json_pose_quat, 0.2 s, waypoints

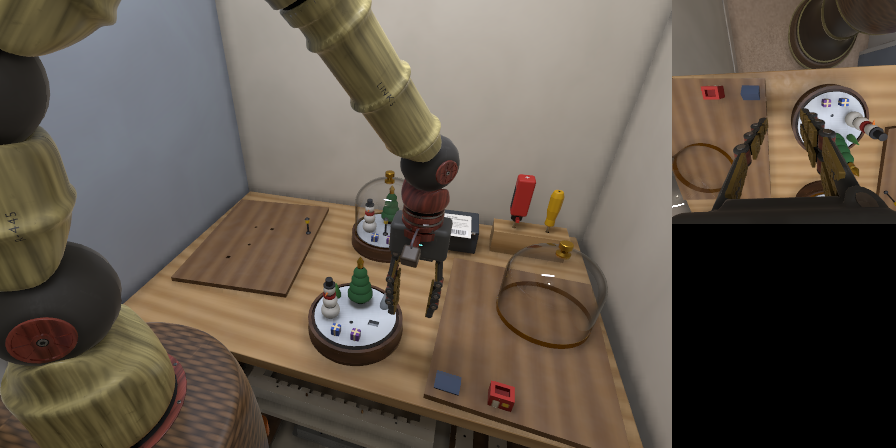R 352 -363 170, 0 2 -100, 7 100 2, 53. Base. Camera -164 -379 668, 81 24 -54, 27 -96 -3
{"arm": {"position": [0.352, -0.363, 0.170], "rotation": [0.000, 0.035, 0.999, 0.008], "gripper": 0.053}, "base": [0.000, 0.000, 0.000]}

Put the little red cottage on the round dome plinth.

{"arm": {"position": [0.336, -0.414, 0.161], "rotation": [-0.001, 0.044, 0.999, 0.004]}}
